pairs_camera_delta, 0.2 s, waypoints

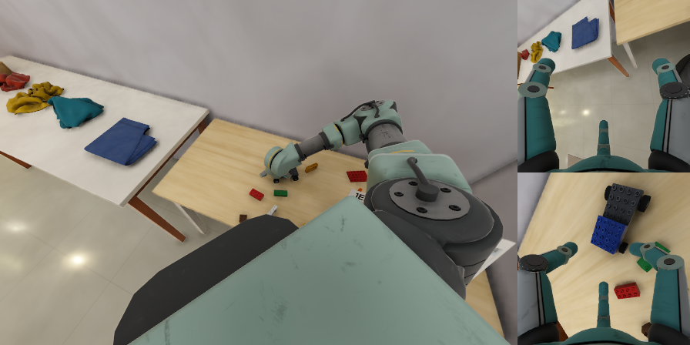R 73 -15 791, 4 8 100, -5 100 -8, 84, tips 0 -51 147, 43 25 147, -43 25 147. L -565 185 188, -5 -23 97, 99 10 8, 142, tips 0 82 147, 71 -41 147, -71 -41 147. Base. Head -32 55. Camera 757, 0 -57 -82

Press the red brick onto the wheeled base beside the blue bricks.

R: position x=-26 y=+23 z=-10 rotation rx=+7.0 ry=+6.6 rz=+7.6 grip=+4 thumb thumb_x=+0 thumb_y=-2 thumb_z=+0 index index_x=+2 index_y=+1 index_z=+0 middle middle_x=-2 middle_y=+1 middle_z=+0 | L: position x=+0 y=+0 z=+0 | base forward=+0 left=+0 turn_left=+0.0
